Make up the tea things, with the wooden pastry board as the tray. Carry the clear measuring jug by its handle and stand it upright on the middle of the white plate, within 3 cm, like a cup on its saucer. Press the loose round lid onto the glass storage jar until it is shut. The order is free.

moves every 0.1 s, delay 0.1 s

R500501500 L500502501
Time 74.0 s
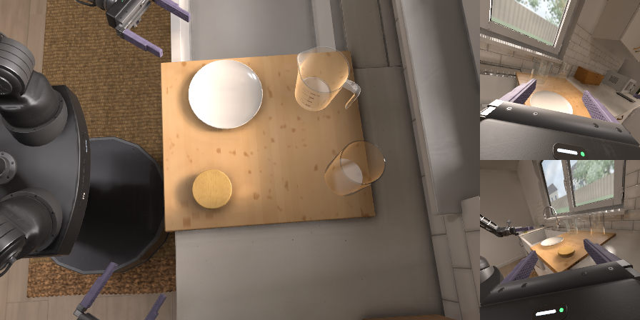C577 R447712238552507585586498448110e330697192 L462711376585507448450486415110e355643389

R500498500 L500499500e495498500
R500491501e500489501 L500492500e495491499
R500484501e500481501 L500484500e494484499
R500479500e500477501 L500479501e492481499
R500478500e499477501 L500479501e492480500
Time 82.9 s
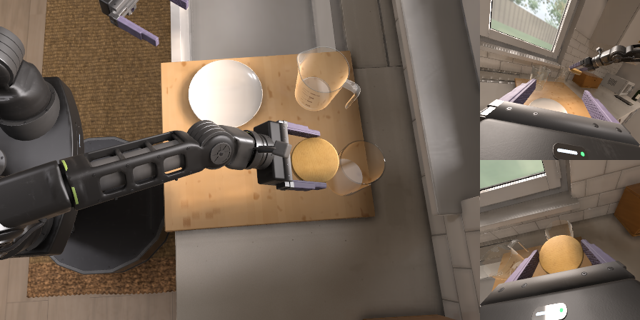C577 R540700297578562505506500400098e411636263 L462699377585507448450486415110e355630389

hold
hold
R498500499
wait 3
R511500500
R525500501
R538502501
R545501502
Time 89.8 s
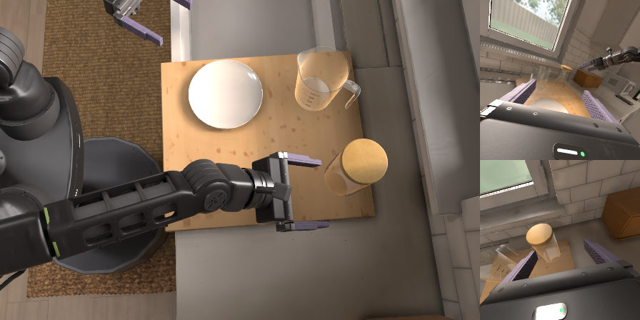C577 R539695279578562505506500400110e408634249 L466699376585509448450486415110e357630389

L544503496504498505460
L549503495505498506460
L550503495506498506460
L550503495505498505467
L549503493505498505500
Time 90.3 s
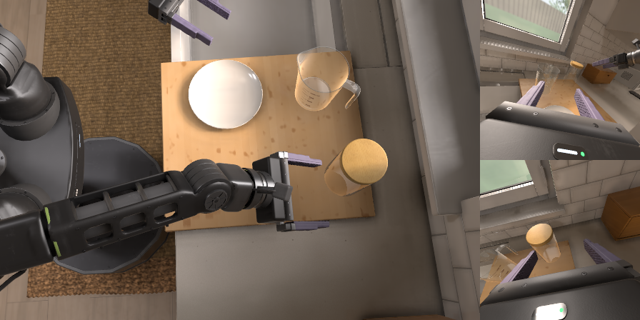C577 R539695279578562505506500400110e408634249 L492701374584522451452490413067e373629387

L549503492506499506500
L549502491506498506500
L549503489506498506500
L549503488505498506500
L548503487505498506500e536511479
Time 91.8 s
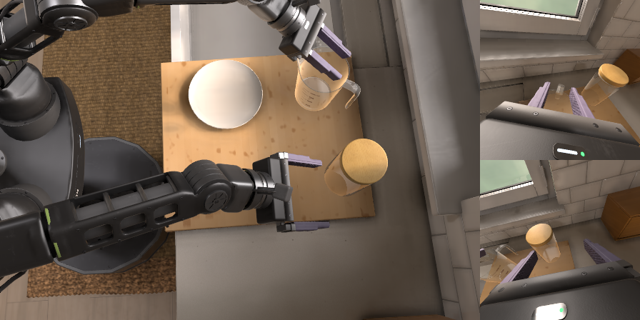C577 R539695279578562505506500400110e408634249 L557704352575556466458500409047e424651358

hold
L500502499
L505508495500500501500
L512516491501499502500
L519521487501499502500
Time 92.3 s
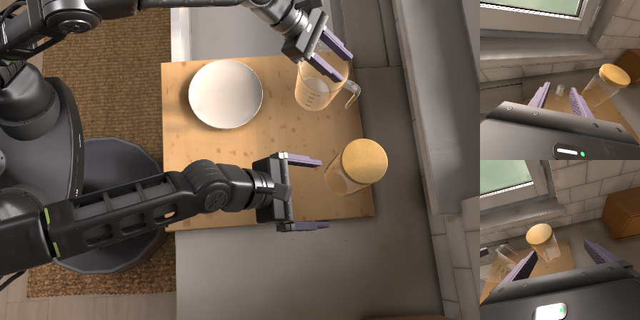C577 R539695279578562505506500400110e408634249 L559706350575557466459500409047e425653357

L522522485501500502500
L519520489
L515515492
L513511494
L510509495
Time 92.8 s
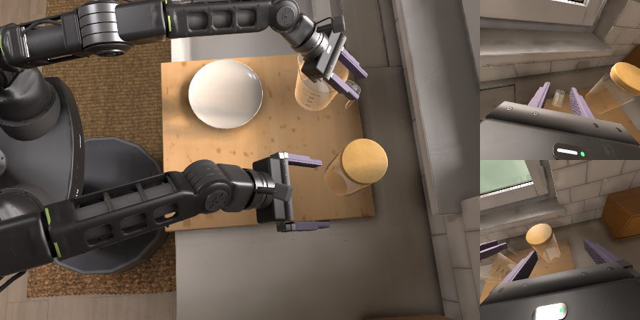C577 R539695279578562505506500400110e408634249 L570716344573559467459500409047e435671355

L505506497
hold
hold
L497500500500499499460
L498500500500500500460
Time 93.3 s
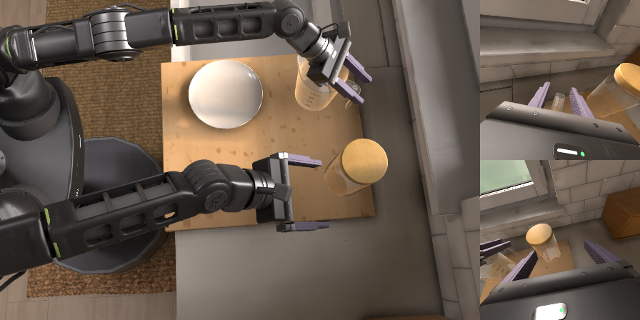C577 R539695279578562505506500400110e407634249 L573719343574559467459500409047e438679356

L498500499500500500460
hold
L497500500500500500460
L497501500500500500463
hold
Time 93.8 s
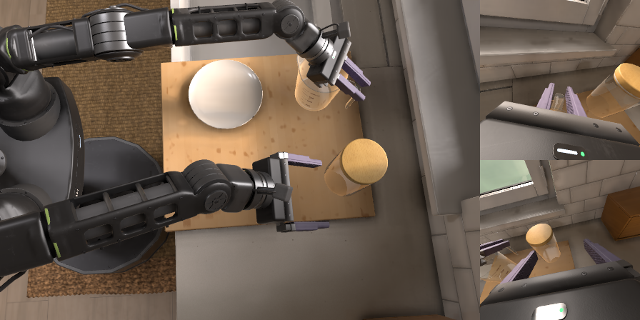C577 R539695279578562505506500400110e408634249 L573718343574559467459500409024e438678356

L498501500
hold
hold
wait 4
L496501500
hold
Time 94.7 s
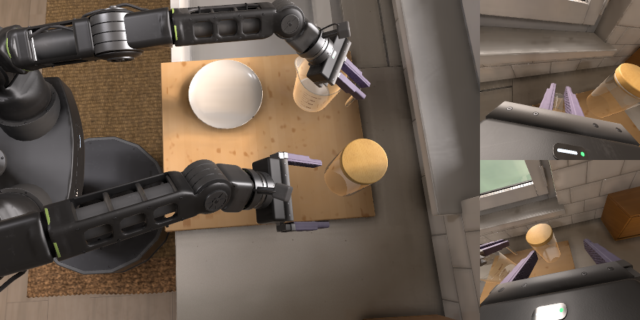C577 R539695279578562505506500400110e408634249 L573719343574559467459500409022e438679356

hold
hold
L492492500
L486483500
L479477499
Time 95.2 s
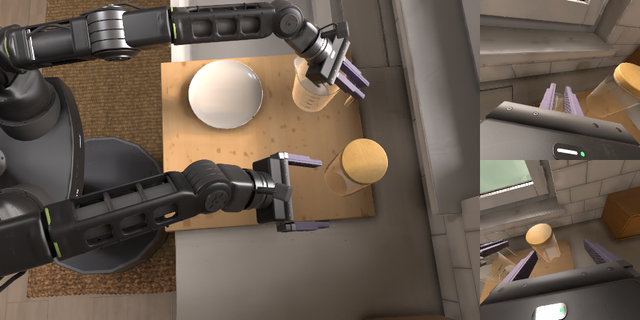C577 R539695279578562505506500400110e408634249 L572718343574559467460500409022e437675355

L473481500
L473487500e481467493
L478493500
L487497500
hold
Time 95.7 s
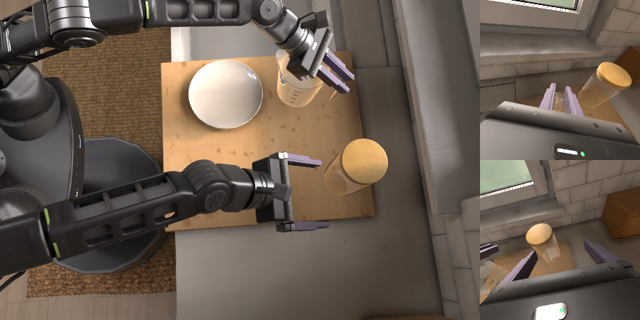C577 R539695279578562505506500400110e408634249 L560709343574558467460500409022e427655352

hold
hold
hold
hold
L486500500500501500500
L471501499500502500500
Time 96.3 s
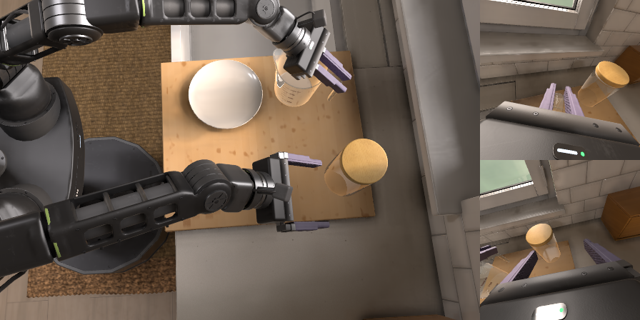C577 R539695279578562505506500400110e408634249 L559709343574559467459500409022e426654352

L458500498500503501500
L450501497500503501500
L446502497500504501500
L445503496500504501500
L447503496500504501500
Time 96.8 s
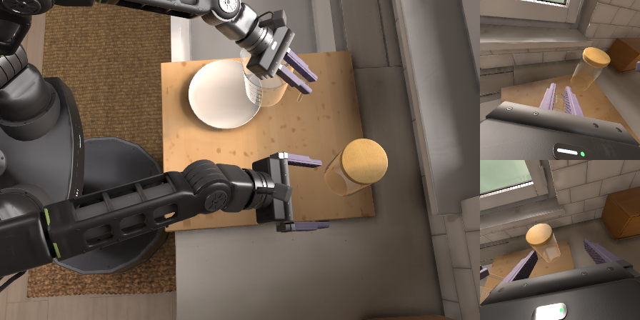C577 R539695279578562505506500400110e408634249 L537709342573558464455500411022e409637359

L452502496500504501500e466483515
L462502498500503501500e473488511
L473503498500502501500
L486502499
hold
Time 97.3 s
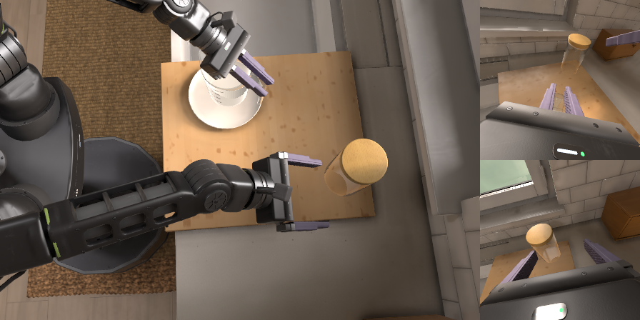C577 R539695279578562505506500400110e408634249 L514709341571558460450500413022e392629369

hold
hold
hold
hold
L500502501
hold
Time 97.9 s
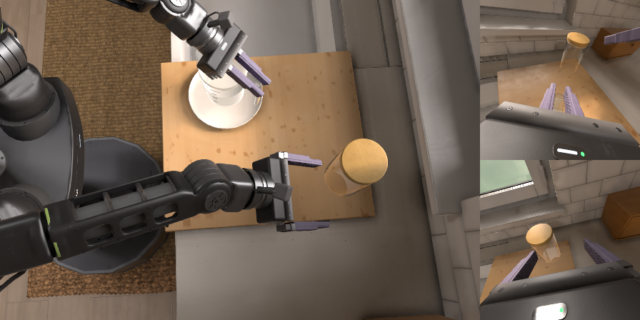C577 R539695279578562505506500400110e408634249 L513709341570559460450500413022e392629369

hold
L498501499
hold
L498506500
L499515500
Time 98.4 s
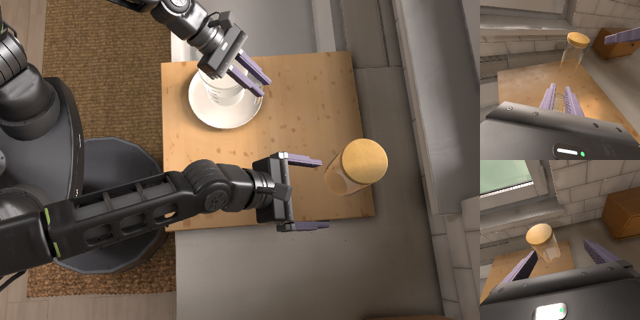C577 R539695279578562505506500400110e408634249 L514710341570559460450500413022e392629369

L499519500
L499518501
L498513500500500500530
hold
L498503499
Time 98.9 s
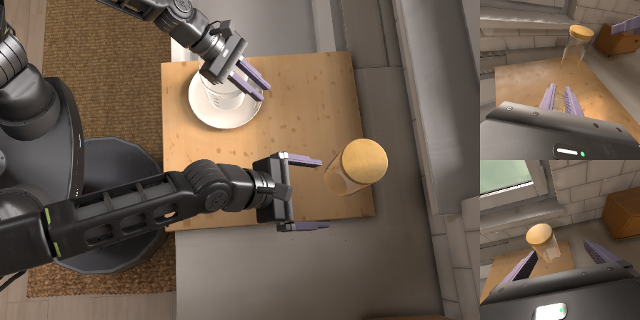C577 R539695279578562505506500400110e408634249 L514717341570558460450500413022e396631369

hold
R499501500
hold
hold
hold
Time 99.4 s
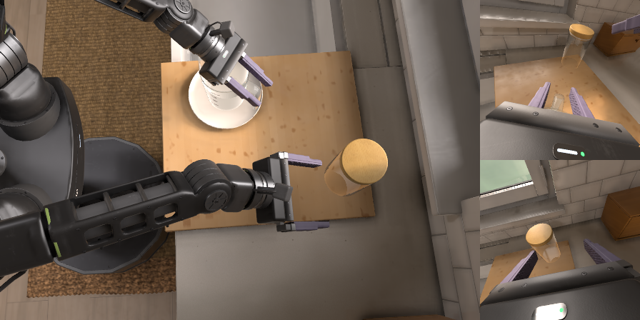C577 R539695279578562505506500400110e408634249 L514718341570559460450500413051e396631369

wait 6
L499500499
hold
hold
hold
L490495504
L481486509500500500514
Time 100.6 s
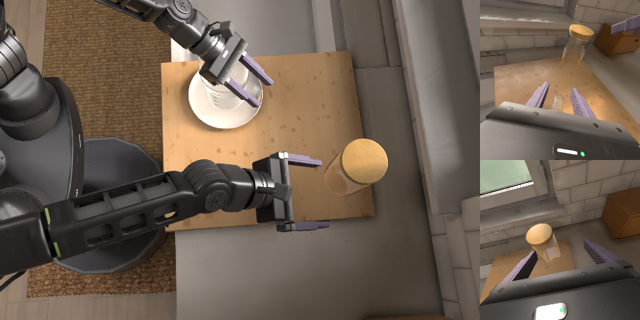C577 R539695279578562505506500400110e408634249 L514717341570559460450500413052e396631369

L475476512499500497500
L473469512497501495540
L474465509495501492538
L479464504494500490540
L485471502495500491534
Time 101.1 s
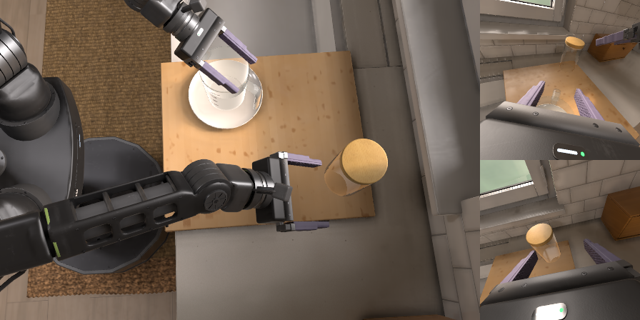C577 R539695279578562505506500400110e408634249 L500701347575549457450500413080e373628383

L489480501496500493500
L494491500
L498498499
hold
hold
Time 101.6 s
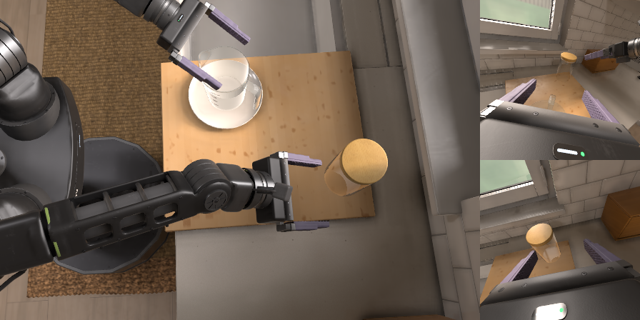C577 R539695279578562505506500400110e408634249 L497693348579541455450500413110e367628386

hold
hold
hold
hold
hold
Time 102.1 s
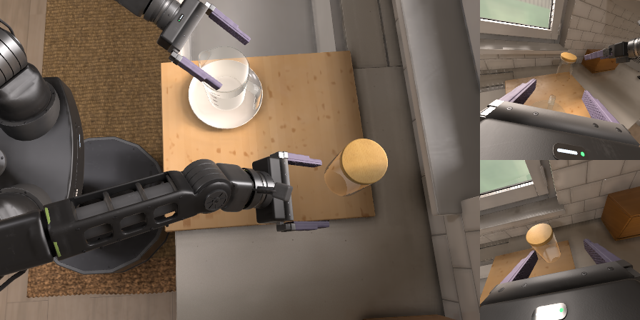C577 R539695279578562505506500400110e408634249 L497693348579541455450500413110e367628386

hold
hold
hold
hold
hold
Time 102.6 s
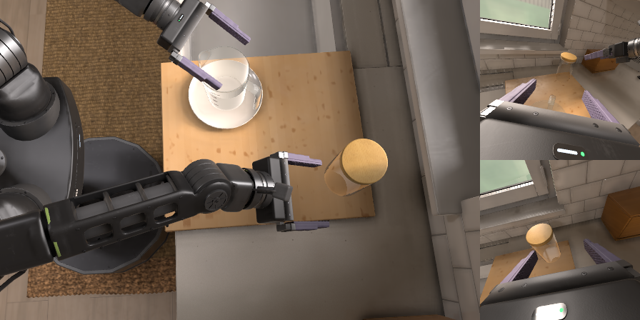C577 R539695279578562505506500400110e408634249 L497693348579541455450500413110e367628386

done
